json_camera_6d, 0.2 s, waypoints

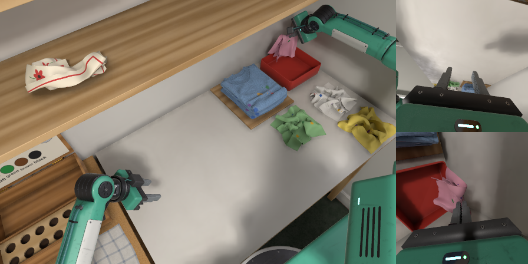R 403 -424 1183, -19 -9 98, -46 -87 -17, 2. L -143 178 841, 52 20 83, -57 -64 51, 50. Base. Camera 938, -7 -58 -81
{"right": {"position": [0.403, -0.424, 1.183], "rotation": [-0.864, 0.487, -0.129, -0.465, -0.869, -0.169], "gripper": 0.002}, "left": {"position": [-0.143, 0.178, 0.841], "rotation": [-0.630, 0.743, 0.224, -0.572, -0.640, 0.513], "gripper": 0.050}, "base": [0.000, 0.000, 0.000]}

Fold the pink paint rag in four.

{"right": {"position": [0.420, -0.406, 1.164], "rotation": [-0.848, 0.513, -0.135, -0.494, -0.856, -0.152], "gripper": 0.001}, "left": {"position": [-0.142, 0.178, 0.840], "rotation": [-0.630, 0.743, 0.225, -0.572, -0.640, 0.512], "gripper": 0.050}, "base": [0.000, 0.000, 0.000]}
